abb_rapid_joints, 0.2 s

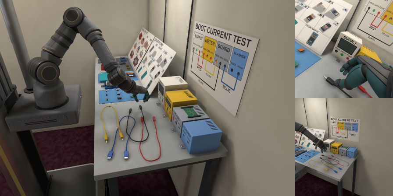R joints 144 -39 119 126 -70 -54 88, 484 -40 64, 7 32 -95, 100 -3 7, 22, tips 13 22 105, 18 56 105, 3 57 105. Torso joints 520. Base. Camera 307 -847 541, 22 84 -49, 97 -24 2
MoveAbsJ [143.6,-39.4,118.7,125.9,-70.2,-53.5,87.8], vmax, fine, tool0;
g_MoveTo 21.7;
Set_thumb [12.7,22.1,104.8];
Set_index [17.7,56.3,105.5];
Set_middle [3.4,56.7,105.4];
Set_torso [519.7];
Set_base [0.0,0.0,0.0];

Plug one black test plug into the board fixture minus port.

MoveAbsJ [141.3,-40.0,119.1,127.5,-66.1,-50.4,86.4], vmax, fine, tool0;
g_MoveTo 21.5;
Set_thumb [12.7,22.3,104.7];
Set_index [17.7,56.3,105.8];
Set_middle [3.5,56.9,105.4];
